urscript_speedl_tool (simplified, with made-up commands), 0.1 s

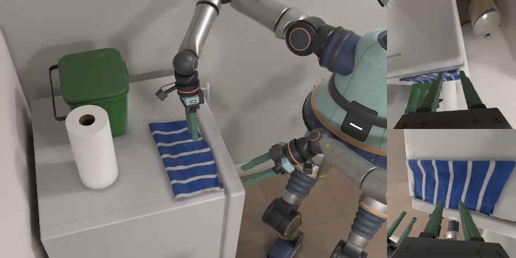R 8 1042 938, 10 96 -26, -28 28 92, 35. L 162 1068 802, -79 62 -2, 3 0 -100, 40. Camera 1113, 1 74 67, 100 -1 0

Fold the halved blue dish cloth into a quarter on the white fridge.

right: speedl(in_tool([0.032, -0.180, 0.056, -0.32, 0.09, -0.03]), a=5)
right: rq_move(143)
left: speedl(in_tool([0.000, 0.000, 0.000, 0.00, 0.00, 0.00]), a=5)
left: rq_move(128)
